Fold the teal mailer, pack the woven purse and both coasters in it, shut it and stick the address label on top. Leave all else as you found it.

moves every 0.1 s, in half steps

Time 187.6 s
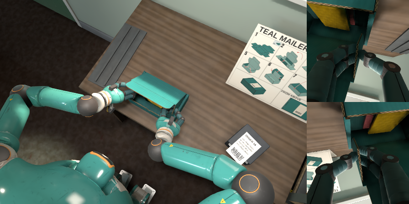C572 R504728311524563574411484543000t500493644i512506646m488507647e546652239 L460728339554563555421517559000t500508644i512493646m488493647e357707324

L500500502500504502500t500502500i500498500m500499500e500514490
Lt500502500i500497500m500497500e500514490
L500494498500504502500t500503500i500496500m500496499
L494486490502504502500t500508500i500491500m500490499
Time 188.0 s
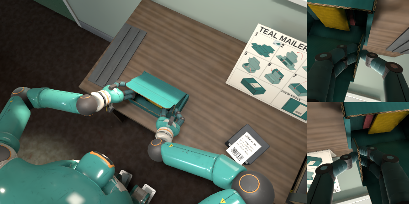C572 R504728311524563574411484544000t500493644i512506646m488507647e546652239 L460728339555564554422516561005t500512645i512490646m488491647e357709322

L487476481502506502500t500519500i500483500m500483500
L479470477504506504500t500527499i500477500m500477500
L469472487498502508500t500518500i500481500m500482500
L456482502487496513500t500508500m500489500
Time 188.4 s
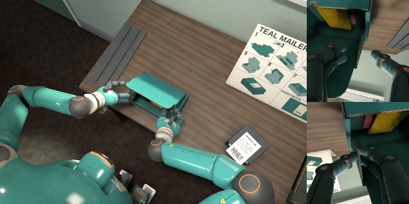C572 R504728311524563574411484544000t500493644i512506646m488507647e546652239 L456722335555564553424513564045t500534645i512472647m488472647e355706324

R502508498500500500500 L449492526479492517500
R500512494504500498500 L446498548471490519500i500498500m500497500
R498516490508500496500t500520489i500485492m500479489 L467492563469504513500t500508500i500491500m500490500
R496520488512500495500 L505478572474526501500t500517500i500483500m500482500
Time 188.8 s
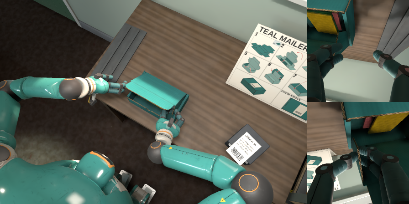C572 R503729311525560576411483543000t500493644i512506646m488507647e546655239 L445720344545580540420516559059t500539645i512463647m488463647e348698326

R496524490516498493500e500540502 L537474566476542493500t500522500i500476500m500476500
R498526490516496493500e500540502 L560478551477548487500t500520500i500480500m500480500
R500526492514496493500 L577490531477550485500t500513500
R500528492514496493500 L586508512477550487500
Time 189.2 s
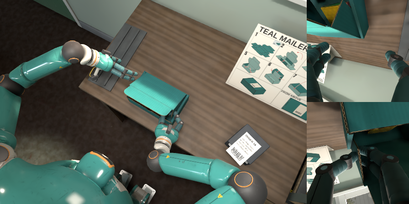C572 R502733309526548584409483538000t500493644i512506646m488507647e546664240 L457716355559580506446534577107t500563646i512439647m488438647e355693330

R500522494512496495500 L594512502479550487500
R500520494510496496500 L596520498479550487500t500499500
L585530489479548487500t500499500
R502508496500500498500 L571544479481546487500
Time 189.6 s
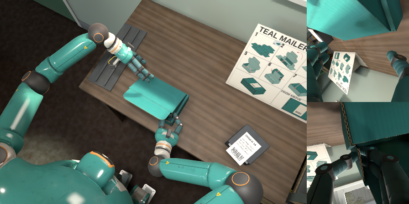C572 R502736308526540588408483535000t500493644i512506646m488507647e546670239 L477720353562572469482552583110t500564646i512438647m488437647e379694332

R502506498 L557552472483538487500
L545552470486530491500
L531546473492518496500
L519538477498508498500
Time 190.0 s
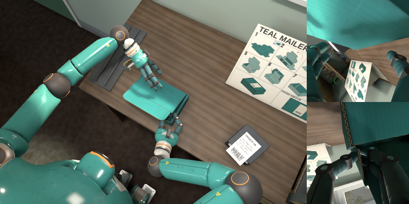C572 R502736308526539588408483535000t500493644i512506646m488507647e546670239 L487729347558563448504561579110t500564646i512438647m488437647e397695328

L509528484
L504514494
hold
hold
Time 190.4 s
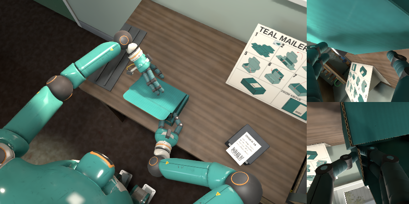C572 R502736308526539588408483535000t500493644i512506646m488507647e546670239 L489734344557563447506561579110t500564646i512438647m488437647e398696327

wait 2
R498504498498498500500t500515493i500488494m500483492
R494504500498494500500t500505498i500496498m500494498
R492502500498492500500t500499500i500501500m500501500
R490500500498492500500t500498500i500502500m500502500
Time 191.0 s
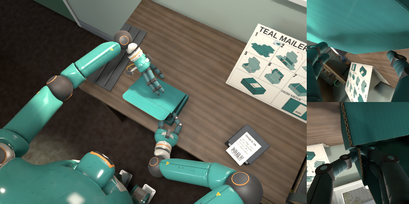C572 R501736308524540589407484532000t500492645i512507647m488507647e546670239 L489734344557563447506561579110t500564646i512438647m488437647e398696327

R488496492498494498500t500497500i500503500m500503500
R487490483498494496500t500497500i500504500m500504500
R485484471498494494500t500488500i500512500m500513500e500488500
R488480461496498494500t500479500i500519500m500520500
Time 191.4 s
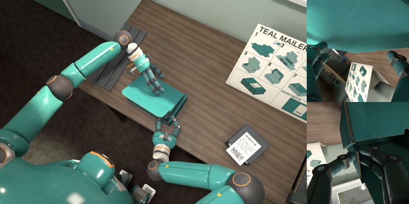C572 R498734305520540589405487528011t500485645i512513647m488513647e546668239 L489734344557563447506561579110t500564646i512437647m488437647e398696327

R502482460486504499500t500478500i500523500m500522500
R524490463476510507500
R545498468465518513500
R555500470457522518500 L498500498
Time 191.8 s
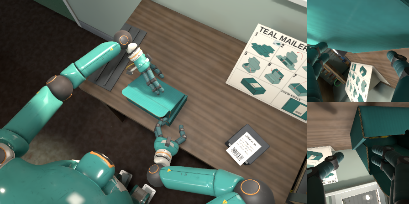C572 R503732296525556579408489537053t500464645i512535647m488534647e549660233 L489734344557563447506561579110t500564646i512437647m488437647e398696327

R545488476453516520500e510400456 L494500496500498500500
R529476483451506522500e500390460 L492502496500496500500
R510468490453496522500e489398468 L490500496
R498464492455492524500 L488502494500498500500
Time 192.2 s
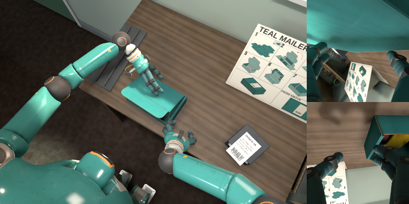C572 R510729292518583553411490545055t500463645i512536647m488535647e550638225 L487734343558563448504561579110t500564646i512436647m488437647e395698327

R475460485457488522500 L488500496500496500500i500501500
R449460474455484518500 L490500496500496500500
R433464475453484516500 L488502494
R422472487453486516500 L488500494500498500500
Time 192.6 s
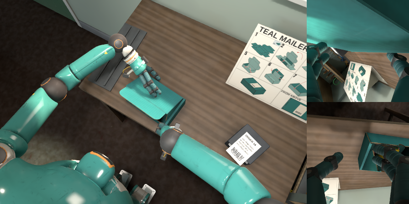C572 R502721287503596528409491539055t500463645i512536647m488535647e543624227 L485734342559563449502561579110t500564646i512437646m488437647e391700327

R418482509453490514500 L490500496500496500500
R413488530453494512500 L492500498i500501500
R410490540456496510500
R410492544456494510500e426536607 L498502500
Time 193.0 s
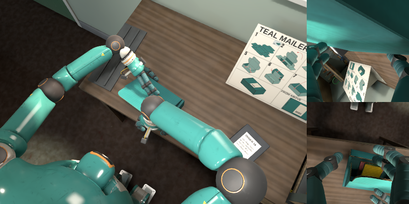C572 R481717291492599489407496535055t500463645i512536647m488535647e531626248 L483734341560563450501562579110t500564646i512437646m488437647e387702327

R412492544456494510500e418544601
R412492544458496510500e412556592
R441496530472498507500e440540556 Li500502501
R478498511
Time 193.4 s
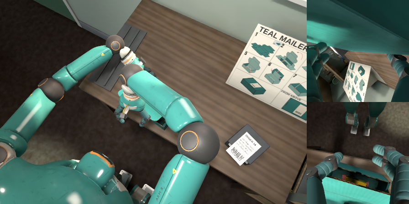C572 R464715298487591462405500532055t500463645i512536647m488535647e514635266 L483734341560563450501562579110t500564646i512436646m488437647e387702327

hold
hold
Li500502500
hold
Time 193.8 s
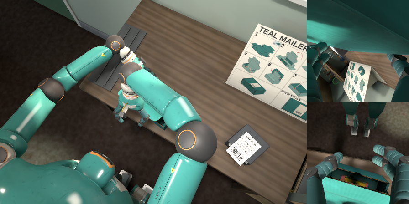C572 R463715299486591460405500533055t500463645i512536647m488535647e513636266 L483734341560563450501562579110t500564646i512437646m488437647e387702327

hold
R502500502
hold
Li500502501
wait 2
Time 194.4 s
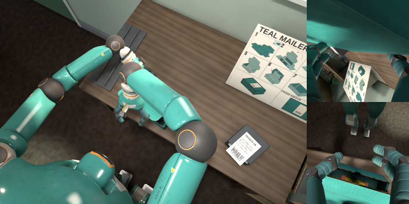C572 R463715299486591460405500533055t500463645i512536647m488535647e513636266 L483734341560563450501562579110t500564646i512437647m488437647e387702327

R497498514496508502500 L500500498498506502500
R495496528494514504500 L500500494496514504500
R495496532494516504500 L500502494496516504500
R497496528494516504500 L500502494496516502500
